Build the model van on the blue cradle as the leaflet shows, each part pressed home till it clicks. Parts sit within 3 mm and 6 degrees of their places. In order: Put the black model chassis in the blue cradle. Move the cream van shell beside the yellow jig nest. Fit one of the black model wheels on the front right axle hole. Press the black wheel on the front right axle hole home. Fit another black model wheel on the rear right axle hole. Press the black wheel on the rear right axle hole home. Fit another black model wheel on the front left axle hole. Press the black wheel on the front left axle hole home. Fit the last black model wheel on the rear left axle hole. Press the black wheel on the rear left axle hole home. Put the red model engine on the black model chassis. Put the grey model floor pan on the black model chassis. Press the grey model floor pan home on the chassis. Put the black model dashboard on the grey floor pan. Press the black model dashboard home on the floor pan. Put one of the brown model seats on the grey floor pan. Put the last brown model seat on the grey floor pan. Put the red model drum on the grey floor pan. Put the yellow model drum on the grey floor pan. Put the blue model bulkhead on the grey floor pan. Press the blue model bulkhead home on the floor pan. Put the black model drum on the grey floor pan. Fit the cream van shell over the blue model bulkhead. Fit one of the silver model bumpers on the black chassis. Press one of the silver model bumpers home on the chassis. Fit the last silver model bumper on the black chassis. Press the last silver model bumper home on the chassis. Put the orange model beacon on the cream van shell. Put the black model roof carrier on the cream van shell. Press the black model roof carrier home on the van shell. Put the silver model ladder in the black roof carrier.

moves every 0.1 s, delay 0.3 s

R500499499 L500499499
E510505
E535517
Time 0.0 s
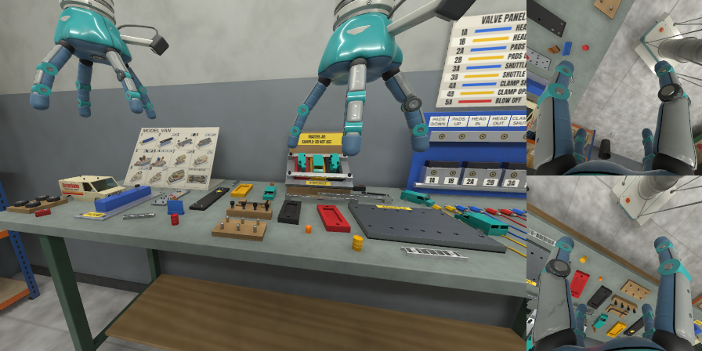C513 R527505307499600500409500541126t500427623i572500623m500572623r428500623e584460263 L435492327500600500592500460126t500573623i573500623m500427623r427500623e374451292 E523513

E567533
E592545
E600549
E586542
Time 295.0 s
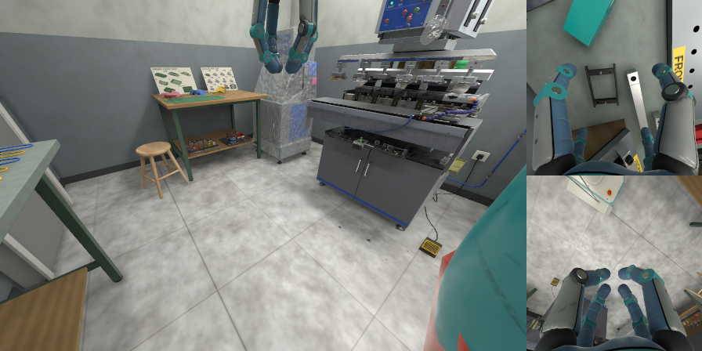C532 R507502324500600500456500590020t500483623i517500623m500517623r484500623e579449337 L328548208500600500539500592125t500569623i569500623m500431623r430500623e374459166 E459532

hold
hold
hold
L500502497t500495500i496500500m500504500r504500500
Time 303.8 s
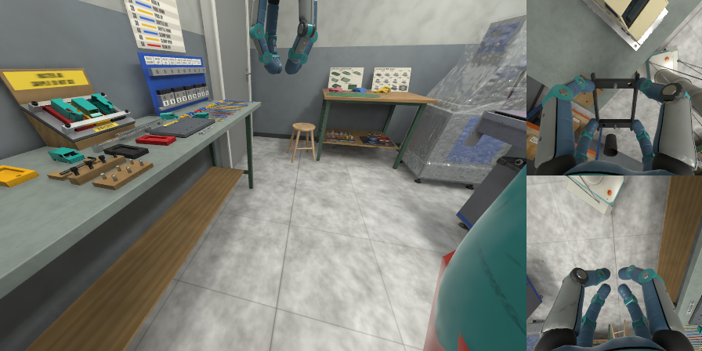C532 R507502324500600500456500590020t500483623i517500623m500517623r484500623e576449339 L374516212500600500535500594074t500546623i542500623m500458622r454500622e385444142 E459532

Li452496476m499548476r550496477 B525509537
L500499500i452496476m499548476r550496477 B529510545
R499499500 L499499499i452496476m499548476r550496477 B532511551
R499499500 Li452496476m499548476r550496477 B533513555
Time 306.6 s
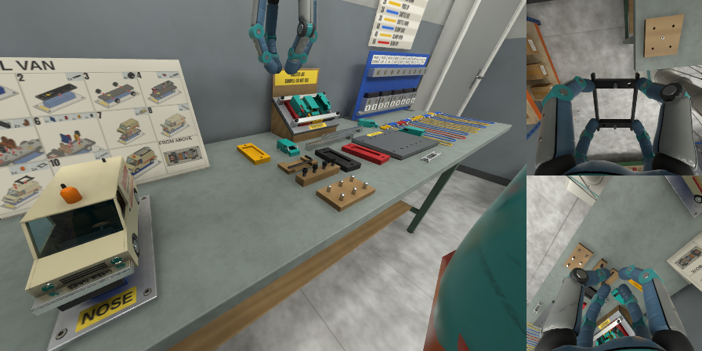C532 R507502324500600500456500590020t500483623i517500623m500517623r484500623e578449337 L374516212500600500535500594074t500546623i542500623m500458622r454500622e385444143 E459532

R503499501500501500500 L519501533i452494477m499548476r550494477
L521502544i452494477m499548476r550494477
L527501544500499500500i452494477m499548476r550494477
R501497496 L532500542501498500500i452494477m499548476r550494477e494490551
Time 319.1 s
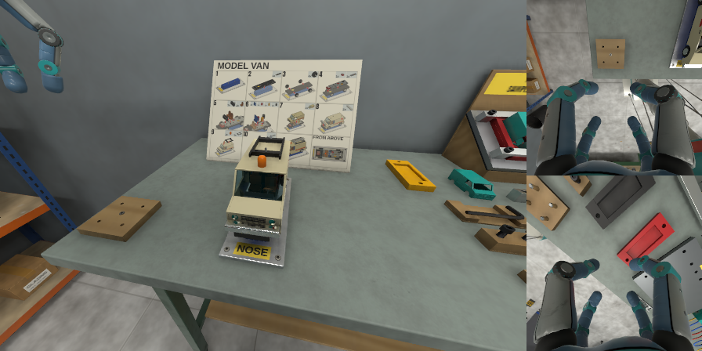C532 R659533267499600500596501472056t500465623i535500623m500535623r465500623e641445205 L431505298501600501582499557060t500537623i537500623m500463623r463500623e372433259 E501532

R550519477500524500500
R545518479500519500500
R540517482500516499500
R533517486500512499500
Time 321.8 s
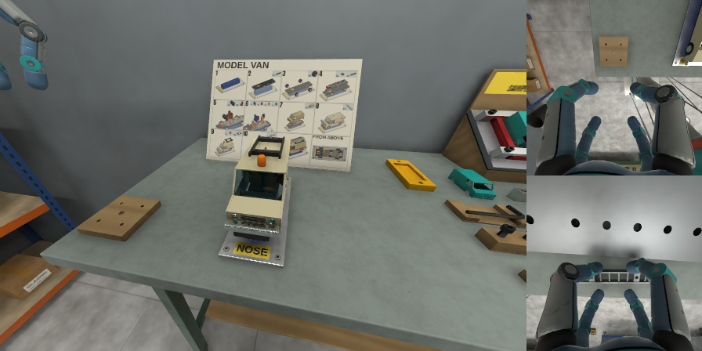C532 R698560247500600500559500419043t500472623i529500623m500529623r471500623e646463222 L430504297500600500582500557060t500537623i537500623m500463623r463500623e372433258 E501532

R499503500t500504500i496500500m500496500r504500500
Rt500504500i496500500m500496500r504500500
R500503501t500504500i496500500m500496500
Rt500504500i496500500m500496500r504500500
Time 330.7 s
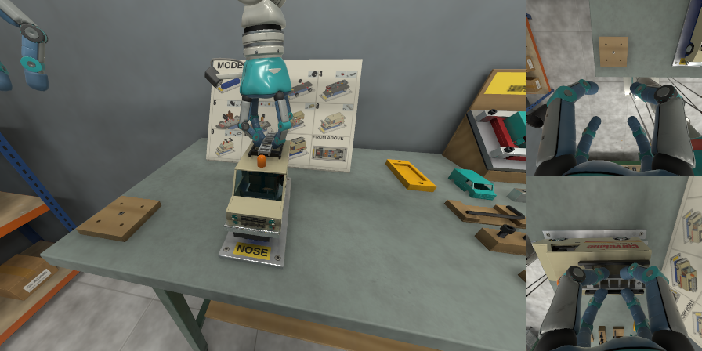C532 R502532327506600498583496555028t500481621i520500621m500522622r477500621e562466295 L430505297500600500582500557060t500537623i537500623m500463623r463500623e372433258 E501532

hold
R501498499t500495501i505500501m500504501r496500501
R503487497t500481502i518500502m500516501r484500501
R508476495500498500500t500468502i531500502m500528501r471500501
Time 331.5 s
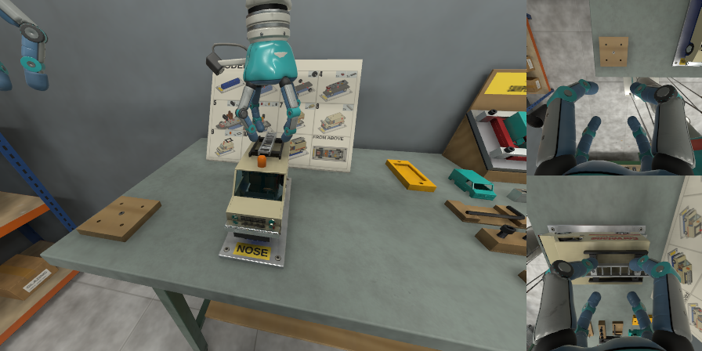C532 R506524325506600498581496558082t500451623i547500623m500546623r453500623e568461294 L430505297500600500582500557060t500537623i537500623m500463623r463500623e372433258 E501532

R559482471500481502500
R559483471499480501500m500501500
R558484472499480501500
R556485473499480502500
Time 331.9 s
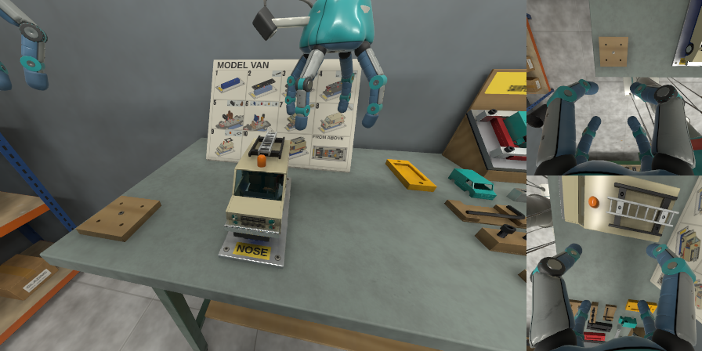C532 R529516314503600500565498576110t500439623i562500623m500561623r439500623e595454288 L430504297500600500582500557060t500537623i537500623m500463623r463500623e372433258 E501532

R551486475500483501500e549491461
R545487478500487501500
R538488481499490501500
R533491484499492500500
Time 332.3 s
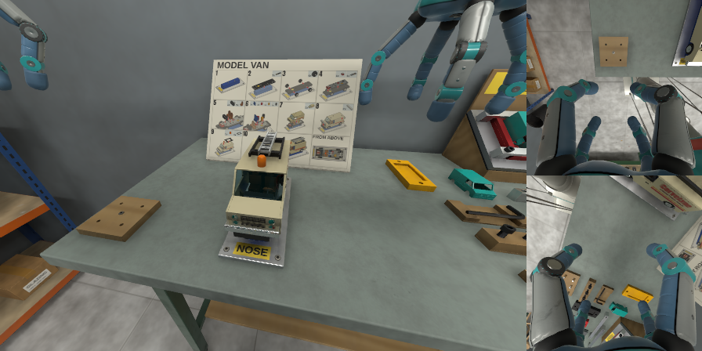C532 R553509302501600500541499591110t500439623i562500623m500562623r439500623e618451273 L430505297500600500582500557060t500537623i537500623m500463623r463500623e372433258 E501532

R526492487500494500500
R519494490500496500500
R510496494
hold
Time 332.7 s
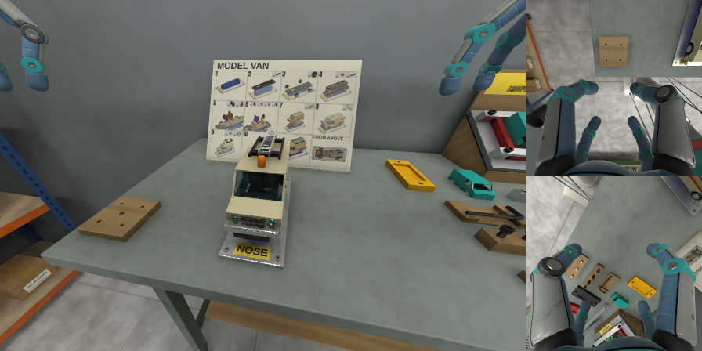C532 R567506295500600500529500596110t500439623i562500623m500562623r439500623e630450259 L430505297500600500582500557060t500537623i537500623m500463623r463500623e372433258 E501532

hold
R500499500
hold
hold
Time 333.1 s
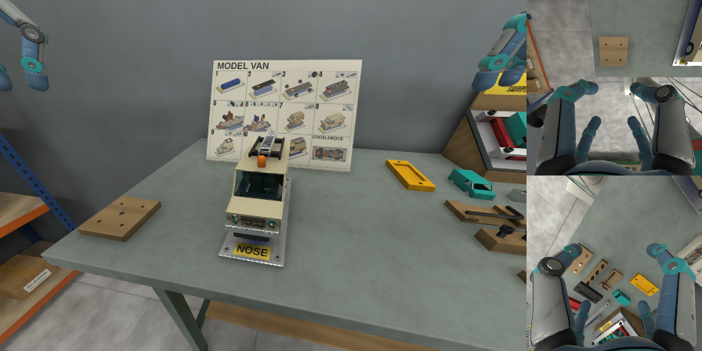C532 R570505294500600500528500596110t500439623i562500623m500562623r439500623e632449256 L430505297500600500582500557060t500537623i537500623m500463623r463500623e372433258 E501532

hold
hold
hold
hold
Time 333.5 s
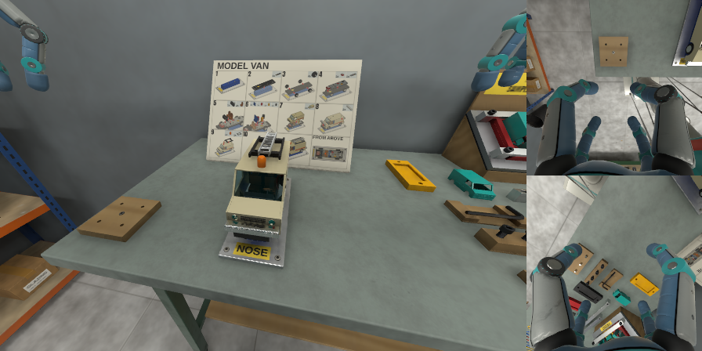C532 R570505294500600500528500596110t500439623i562500623m500562623r439500623e632449256 L430505297500600500582500557060t500537623i537500623m500463623r463500623e372433259 E501532

hold
hold
hold
hold
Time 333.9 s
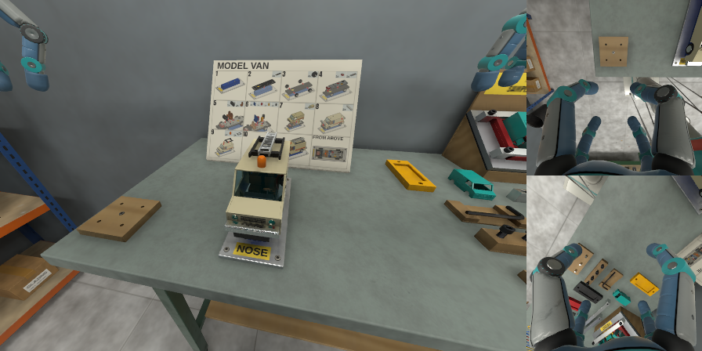C532 R570505294500600500528500596110t500439623i562500623m500562623r439500623e632449256 L430505297500600500582500557060t500537623i537500623m500463623r463500623e372433259 E501532

done
